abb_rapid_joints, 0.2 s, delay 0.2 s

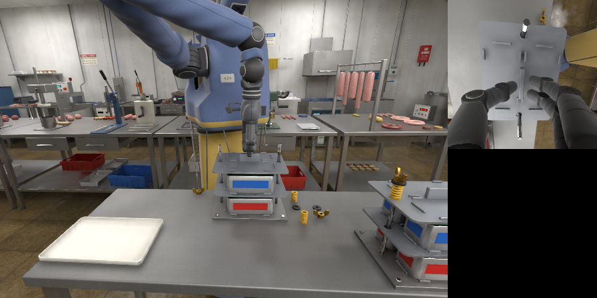R joints 114 30 -113 132 -68 12 30, 534 -91 233, -6 0 -100, -93 35 5, 19, tips 0 -22 176, 15 21 178, -15 20 177. Torso joints 794. Base. Camera 1241 -381 485, -92 25 -31, 27 96 -2
MoveAbsJ [114.1,30.4,-113.2,132.3,-68.3,11.5,29.8], vmax, fine, tool0;
g_MoveTo 19.4;
Set_thumb [0.0,-21.6,176.0];
Set_index [15.2,20.8,177.9];
Set_middle [-15.2,19.9,177.4];
Set_torso [793.8];
Set_base [0.0,0.0,0.0];

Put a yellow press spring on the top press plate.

MoveAbsJ [114.5,30.4,-112.9,132.2,-68.5,12.2,29.8], vmax, fine, tool0;
g_MoveTo 22.7;
Set_thumb [0.0,-23.4,176.3];
Set_index [15.2,21.8,178.0];
Set_middle [-15.2,21.8,177.8];
